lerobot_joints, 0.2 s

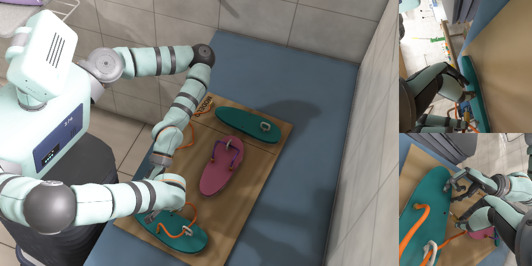R joints 133 33 -120 96 -29 40 63, 469 55 871, 34 12 -93, -75 63 -19, 0, tips 15 28 106, 15 43 106, 5 37 58. L joints 73 69 -77 137 53 -25 -31, 409 36 836, 65 -41 -64, 54 84 0, 9, tips 13 -24 104, 13 -54 105, 5 -36 63. Torso joints 152. Base. Camera 768 -415 1874, -29 56 -78, 87 49 3
{"right_j1.pos": 133.0, "right_j2.pos": 32.8, "right_j3.pos": -120.2, "right_j4.pos": 96.0, "right_j5.pos": -29.0, "right_j6.pos": 40.5, "right_j7.pos": 62.5, "right_grip.pos": 0, "right_thumb_x.pos": 15.2, "right_thumb_y.pos": 28.0, "right_thumb_z.pos": 105.7, "right_index_x.pos": 15.1, "right_index_y.pos": 43.1, "right_index_z.pos": 105.6, "right_middle_x.pos": 5.1, "right_middle_y.pos": 36.8, "right_middle_z.pos": 58.0, "left_j1.pos": 73.0, "left_j2.pos": 68.6, "left_j3.pos": -77.1, "left_j4.pos": 136.7, "left_j5.pos": 53.1, "left_j6.pos": -24.9, "left_j7.pos": -31.1, "left_grip.pos": 11, "left_thumb_x.pos": 12.6, "left_thumb_y.pos": -23.5, "left_thumb_z.pos": 104.4, "left_index_x.pos": 12.7, "left_index_y.pos": -54.1, "left_index_z.pos": 104.9, "left_middle_x.pos": 5.1, "left_middle_y.pos": -36.3, "left_middle_z.pos": 62.5, "t1.pos": 152.4, "forward.pos": 0.0, "left.pos": 0.0, "turn_left.pos": 0.0}

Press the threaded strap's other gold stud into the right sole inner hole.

{"right_j1.pos": 133.4, "right_j2.pos": 35.5, "right_j3.pos": -120.2, "right_j4.pos": 101.7, "right_j5.pos": -31.3, "right_j6.pos": 33.5, "right_j7.pos": 60.3, "right_grip.pos": 0, "right_thumb_x.pos": 13.3, "right_thumb_y.pos": 40.6, "right_thumb_z.pos": 101.7, "right_index_x.pos": 15.8, "right_index_y.pos": 34.4, "right_index_z.pos": 101.6, "right_middle_x.pos": 5.2, "right_middle_y.pos": 36.8, "right_middle_z.pos": 58.1, "left_j1.pos": 72.9, "left_j2.pos": 68.6, "left_j3.pos": -77.1, "left_j4.pos": 136.6, "left_j5.pos": 53.1, "left_j6.pos": -24.8, "left_j7.pos": -31.1, "left_grip.pos": 12, "left_thumb_x.pos": 14.8, "left_thumb_y.pos": -23.5, "left_thumb_z.pos": 104.6, "left_index_x.pos": 12.4, "left_index_y.pos": -54.3, "left_index_z.pos": 104.9, "left_middle_x.pos": 5.2, "left_middle_y.pos": -36.1, "left_middle_z.pos": 62.1, "t1.pos": 152.3, "forward.pos": 0.0, "left.pos": 0.0, "turn_left.pos": 0.0}
